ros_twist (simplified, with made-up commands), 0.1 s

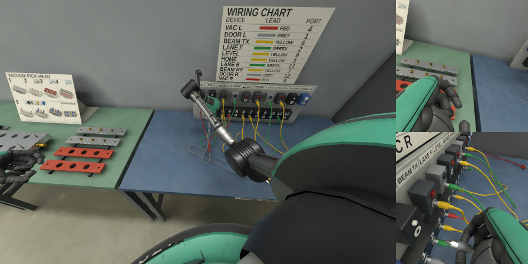R 568 -382 165, 45 -24 -86, -59 -80 -9, 2, tips 17 33 107, 18 56 108, 6 45 63, -10 43 55, -22 42 50. L 481 289 224, -22 -73 -65, -97 24 5, 11, tips 18 -28 106, 17 -65 108, 6 -43 74, -10 -40 66, -21 -39 60. Base. Head -28 45. Camera 79 -38 595, 61 -33 -72, -47 -88 1

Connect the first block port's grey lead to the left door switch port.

right_twist: {linear: {x: 0.063, y: -0.050, z: 0.012}, angular: {x: 0.08, y: 0.06, z: -0.09}}
right_gripper: {position: 0.000}
right_thumb: {thumb_x: 0.000, thumb_y: 0.000, thumb_z: 0.000}
right_index: {index_x: 0.000, index_y: 0.000, index_z: 0.000}
right_middle: {middle_x: 0.000, middle_y: 0.000, middle_z: 0.000}
right_ring: {ring_x: 0.000, ring_y: 0.000, ring_z: 0.000}
right_little: {little_x: 0.000, little_y: 0.000, little_z: 0.000}
left_twist: {linear: {x: 0.000, y: 0.000, z: 0.000}, angular: {x: 0.00, y: 0.00, z: 0.00}}
left_gripper: {position: 0.012}
left_thumb: {thumb_x: 0.000, thumb_y: 0.000, thumb_z: 0.000}
left_index: {index_x: 0.000, index_y: 0.000, index_z: 0.000}
left_middle: {middle_x: 0.000, middle_y: 0.000, middle_z: 0.000}
left_ring: {ring_x: 0.000, ring_y: 0.000, ring_z: 0.000}
left_little: {little_x: 0.000, little_y: 0.000, little_z: 0.000}
cmd_vel: {linear: {x: 0.000, y: 0.000}, angular: {z: 0.00}}
head: {pan: 0.00, tilt: 0.00}
